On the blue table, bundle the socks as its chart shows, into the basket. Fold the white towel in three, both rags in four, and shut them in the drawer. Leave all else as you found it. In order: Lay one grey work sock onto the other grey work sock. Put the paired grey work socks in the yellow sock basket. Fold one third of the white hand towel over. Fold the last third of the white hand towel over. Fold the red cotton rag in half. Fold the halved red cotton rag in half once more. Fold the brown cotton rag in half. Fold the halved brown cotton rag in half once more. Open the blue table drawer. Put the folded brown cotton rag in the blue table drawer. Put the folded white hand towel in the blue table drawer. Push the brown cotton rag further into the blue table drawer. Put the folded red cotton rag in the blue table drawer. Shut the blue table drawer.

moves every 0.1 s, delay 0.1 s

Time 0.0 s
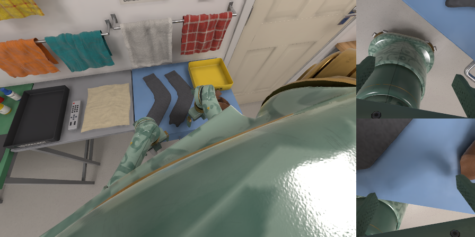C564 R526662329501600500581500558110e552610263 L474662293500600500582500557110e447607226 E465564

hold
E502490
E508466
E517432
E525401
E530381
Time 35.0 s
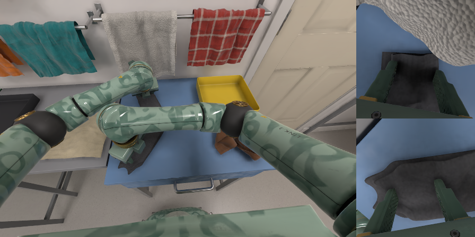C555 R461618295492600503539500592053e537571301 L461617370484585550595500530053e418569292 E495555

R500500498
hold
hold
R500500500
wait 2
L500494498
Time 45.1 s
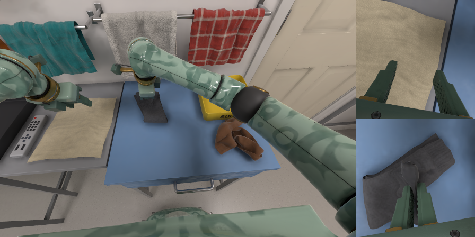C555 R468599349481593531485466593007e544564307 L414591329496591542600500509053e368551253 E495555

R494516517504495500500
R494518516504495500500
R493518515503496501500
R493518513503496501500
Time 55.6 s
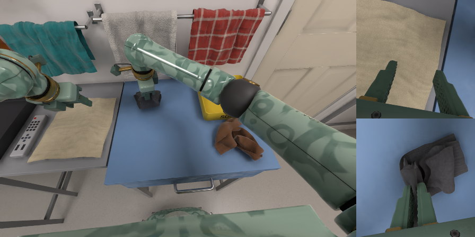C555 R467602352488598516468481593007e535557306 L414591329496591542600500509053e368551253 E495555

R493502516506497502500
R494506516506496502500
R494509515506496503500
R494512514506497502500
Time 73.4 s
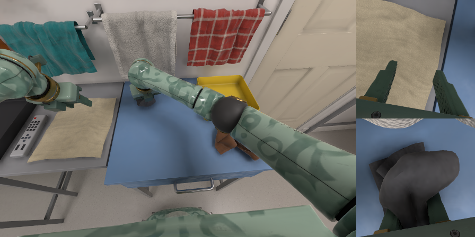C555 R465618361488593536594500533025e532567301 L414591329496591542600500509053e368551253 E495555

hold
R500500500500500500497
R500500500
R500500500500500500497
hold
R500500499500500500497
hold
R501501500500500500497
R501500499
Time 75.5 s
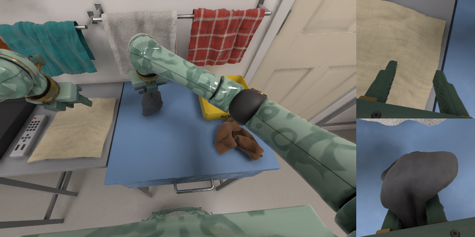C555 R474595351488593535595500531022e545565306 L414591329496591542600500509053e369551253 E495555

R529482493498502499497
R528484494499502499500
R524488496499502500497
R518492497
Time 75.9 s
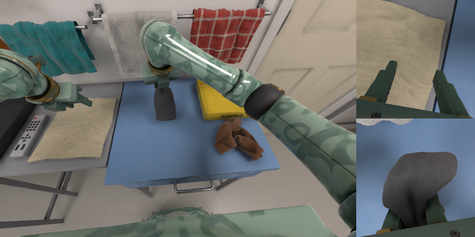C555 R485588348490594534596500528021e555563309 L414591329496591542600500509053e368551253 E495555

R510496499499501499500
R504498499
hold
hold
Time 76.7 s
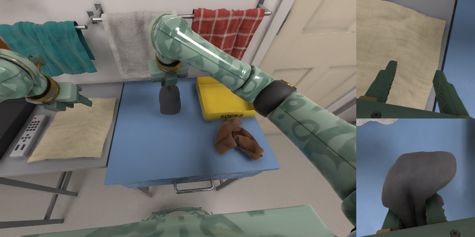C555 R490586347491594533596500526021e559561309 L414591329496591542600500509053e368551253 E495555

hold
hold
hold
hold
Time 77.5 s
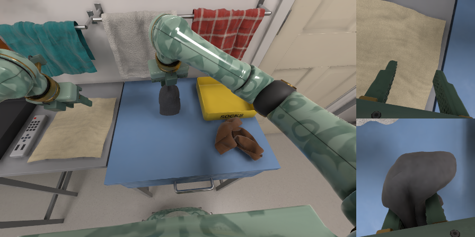C555 R490586347491594533596500526021e559561309 L414591329496591542600500509053e369551253 E495555

hold
hold
hold
hold
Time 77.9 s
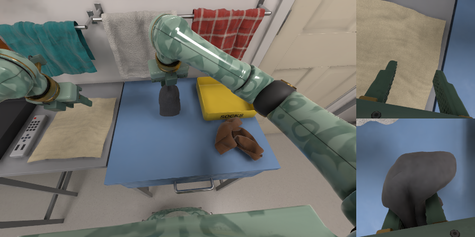C555 R490586347491594533596500526021e559561309 L414591329496591542600500509053e368551253 E495555

hold
hold
hold
hold
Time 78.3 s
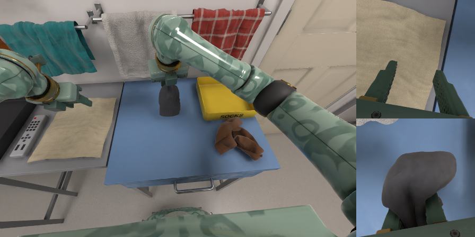C555 R490586347491594533596500526021e559561309 L414591329496591542600500509053e368551253 E495555

hold
hold
hold
hold
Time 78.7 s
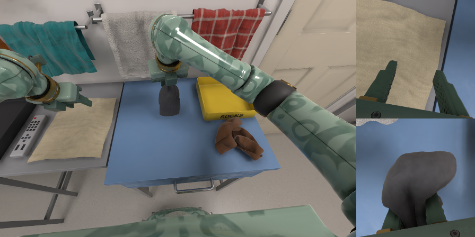C555 R490586347491594533596500526021e559561309 L414591329496591542600500509053e368551253 E495555

hold
hold
hold
hold
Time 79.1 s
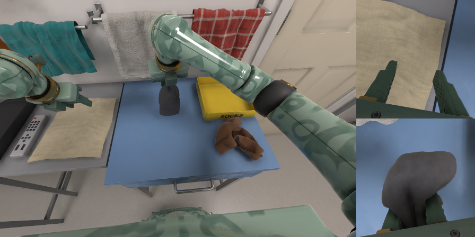C555 R490586347491594533596500526021e559561309 L414591329496591542600500509053e368551253 E495555

hold
R502496501500497500500
R505492502500494500500
R508487503500490500500
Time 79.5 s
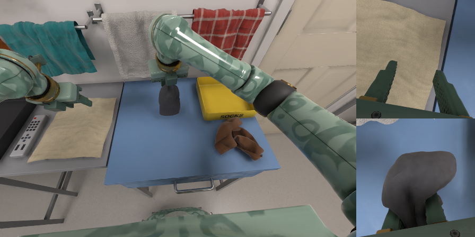C555 R491585348490594533596500529021e560561310 L414591329496591542600500509053e369551253 E495555

R510484503500487500500
R511483504500485500500
R512483504500484500500
R512484504500483500497
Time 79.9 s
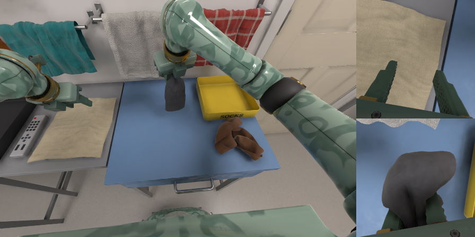C555 R494579349485594531590500544021e563559310 L414591329496591542600500509053e368551253 E495555

R512486504500483500500
R513490505500484500497
R513493505501484500500e507505497
R513497505501483500497
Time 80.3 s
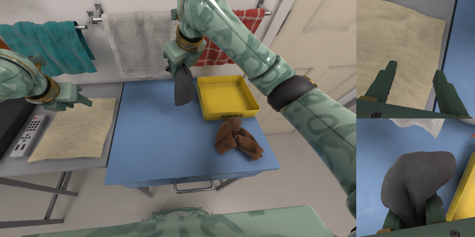C555 R500574351477594525575500566020e569559310 L414591329496591542600500509053e368551253 E495555

R514499505500483500500
R515500505500484500497
R515500506500484500500
R515500506500483500497
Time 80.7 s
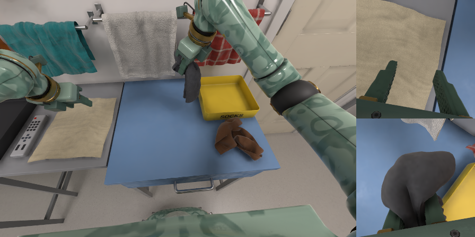C555 R505573354472594520559500581020e571561309 L414591329496591542600500509053e368551253 E495555

R515499506501483499500
R516499506501483499497e502502499
R515499506500484500500
R515499505500484500497
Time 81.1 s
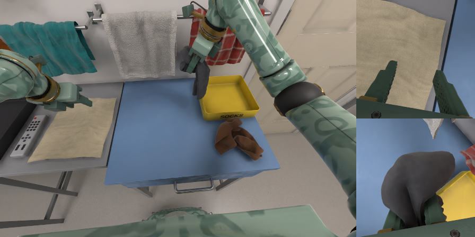C555 R512573356468594513537500593019e573561308 L414591329496591542600500509053e368551253 E495555

R515500505500483500500
R514499505501483500500
R513499504501484499497e507491502
R512499503500484499500e507490502
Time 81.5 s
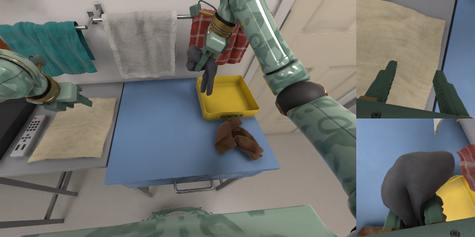C555 R518574359466594505514500599019e574560308 L414591329496591542600500509053e368551253 E495555

R512500502500484500497e507490502
R510505502500489500500e507495500
R509511501500494500500
R508521501500498500497
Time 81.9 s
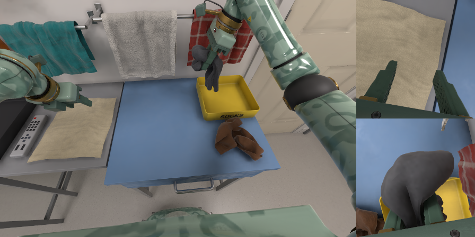C555 R522574360466594498493500600018e577556309 L414591329496591542600500509053e368551253 E495555

R507529501
R508531501
R510528501
R514524501
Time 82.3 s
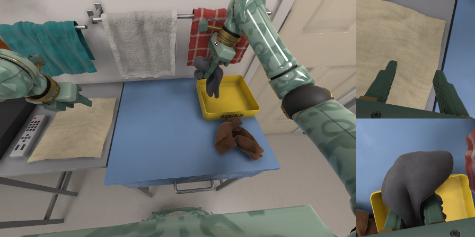C555 R526585360466594497491500600018e578563306 L414591329496591542600500509053e368551253 E495555

R517521501
R520519502
R522519502e505513491
R522519502
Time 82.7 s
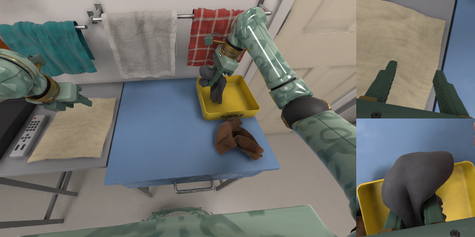C555 R532594361466594497491500600018e581569303 L414591329496591542600500509053e368551253 E495555

R521519501
R521519502
R521519501
R520517501
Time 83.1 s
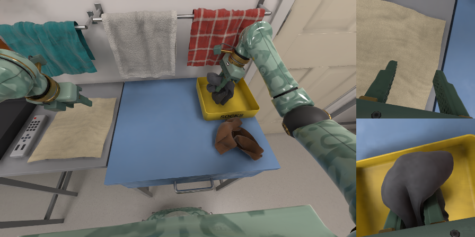C555 R542603362466594497491500600018e583574299 L414591329496591542600500509053e368551253 E495555

R518515501
R514512501
R511509501
R506504500
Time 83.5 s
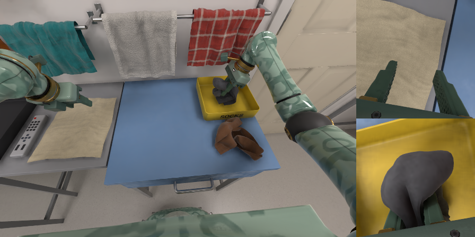C555 R549610363466594497491500600018e585576297 L414591329496591542600500509053e368551253 E495555

hold
hold
R500499500
R500500500
R501503500
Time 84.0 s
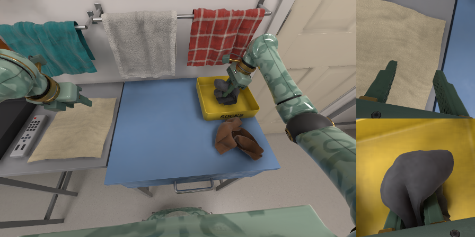C555 R551611363466594497491500600018e586577297 L414591329496591542600500509053e368551253 E495555

R502506500
R502507500
R501507499
R501505499
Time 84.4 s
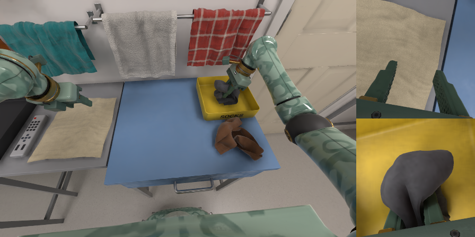C555 R551613363466594497491500600018e586577296 L414591329496591542600500509053e368551253 E495555

hold
hold
hold
R499499500500500500517
R499498500
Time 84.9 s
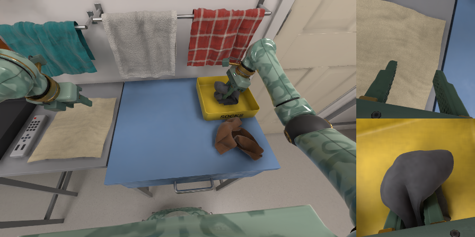C555 R551614363466594497491500600018e585578296 L414591329496591542600500509053e368551253 E495555

hold
hold
R501499499501500500520
hold
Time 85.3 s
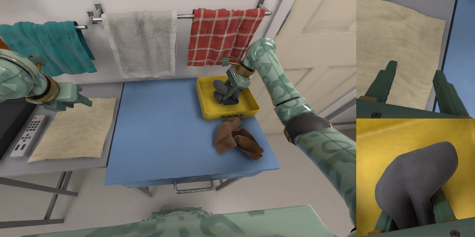C555 R551614363466594497491500600050e586578296 L414591329496591542600500509053e368551253 E495555

hold
R500499500
hold
hold
R500499499
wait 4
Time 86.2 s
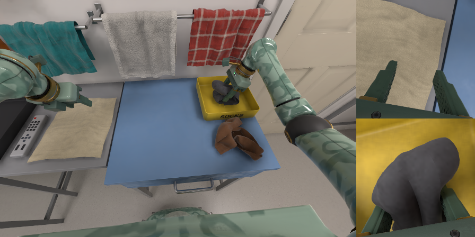C555 R551614363466594497491500600055e586578296 L414591329496591542600500509053e368551253 E495555

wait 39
R500499500500500500520
hold
hold
R500499499
R500498499500500500520
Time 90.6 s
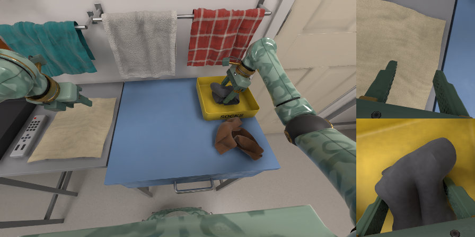C555 R551614363466594497491500600075e586578296 L414591329496591542600500509053e368551253 E495555

hold
hold
hold
R500499500500500500510
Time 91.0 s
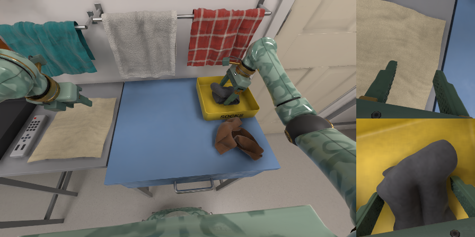C555 R551613363466594497491500600095e586578296 L414591329496591542600500509053e368551253 E495555

hold
hold
R500499499
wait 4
R504493500
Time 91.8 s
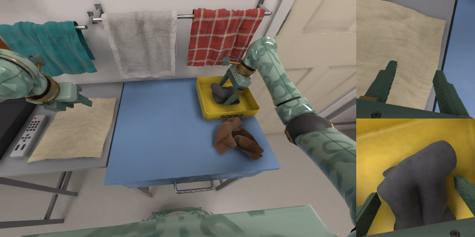C555 R551613363466594497491500600105e586578296 L414591329496591542600500509053e368551253 E495555

R507486500
R508479500
R507474500
R505470500500501501500
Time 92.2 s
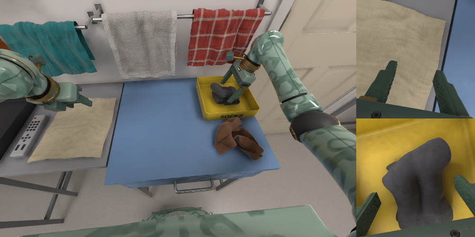C555 R554605363466594497491500600105e589574297 L414591329496591542600500509053e368551253 E495555

R503469499500502501500
R497469497499505503500e507489503
R492469495500507504500e507492501
R487472492500508504500
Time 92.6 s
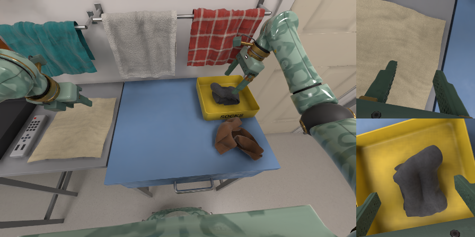C555 R554594363463593499497500600105e592569298 L414591329496591542600500509053e368551253 E495555

R485474490500508504500
R485480491499506504500
R488486493499504503500
R493492496500502502500
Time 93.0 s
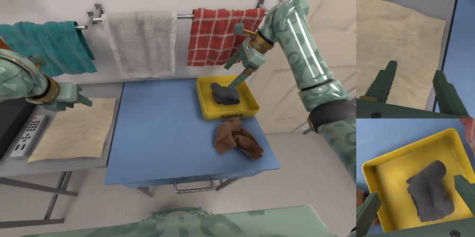C555 R548585359459591503507500600105e595567298 L414591329496591542600500509053e368551253 E495555

R497497498500501501500
hold
R500500500
hold
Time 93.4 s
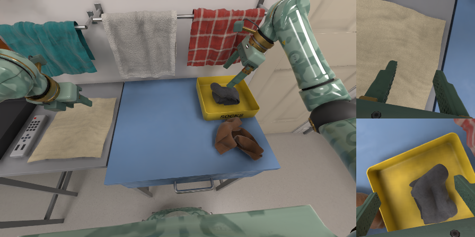C555 R547583359458591503508500600105e595566298 L414591329496591542600500509053e368551253 E495555

B495505500
B487514501
B478524502
B472530502
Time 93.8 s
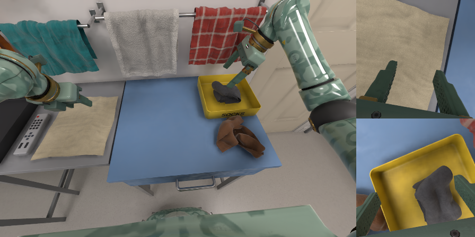C555 R546584359458590503508501600105e596566299 L414591329496591542600500509053e369551254 E495555

B470531502
B473529502
B478523501
B486515501
